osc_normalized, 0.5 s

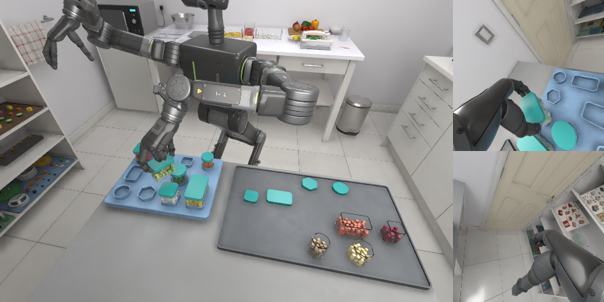R 413 -337 370, 0 0 -100, 94 -34 0, 96, tips 15 -12 123, 21 106 124, 4 106 125, -13 107 122, -28 104 102. L 500 102 181, -1 1 -100, -97 23 1, 68, tips 15 -6 124, 23 -89 125, 6 -89 125, -10 -43 56, -22 -42 51. Base. Camera 832 528 644, -66 -39 -65, -51 86 0

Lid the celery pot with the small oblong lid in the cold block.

[0.002, -0.007, -0.003, 0.000, 0.000, 0.000, -1.00, 0.000, 0.000, 0.000, 0.000, 0.000, 0.000, 0.000, 0.000, 0.000, 0.000, 0.000, 0.000, 0.000, 0.000, 0.000, -0.009, -0.777, -0.301, 0.004, 0.004, 0.684, -0.11, 0.000, 0.000, 0.000, 0.000, 0.000, 0.000, 0.000, 0.000, 0.000, 0.000, 0.000, 0.000, 0.000, 0.000, 0.000, 0.000, 0.000, 0.000]
